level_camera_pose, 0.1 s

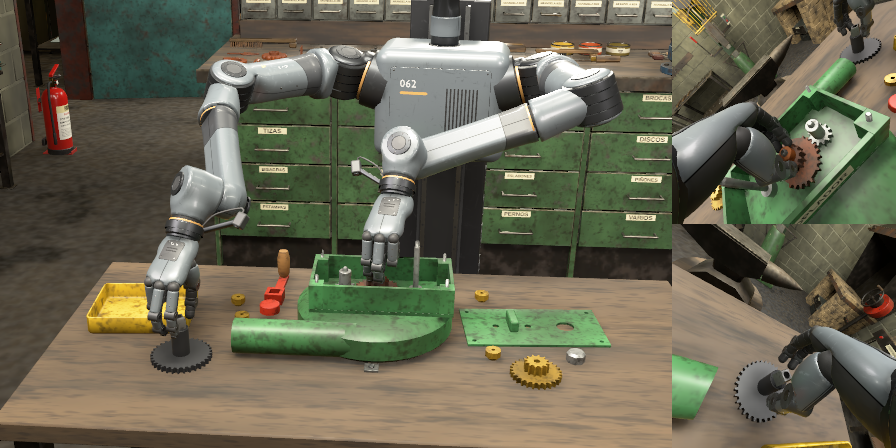R -261 690 1262, 0 100 -1, -36 -1 -93, 49, tips 17 14 123, 27 80 124, 6 80 125, -13 40 66. L 75 649 1371, 0 100 0, 30 0 95, 22, tips 16 -26 124, 25 -64 125, 6 -66 125, -13 -40 66. Base. Camera 763, 0 38 93, 100 0 0
R435672565500600499464499407049t500500500i500500500m500500500r500500500 L519662593500600500530500595022t500500500i500500500m500500500r500500500 B500500500

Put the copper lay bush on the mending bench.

R435666566500600499464499407050r500500501 L519662593500600500530500595013t500496500i499506500m500506500r500499499
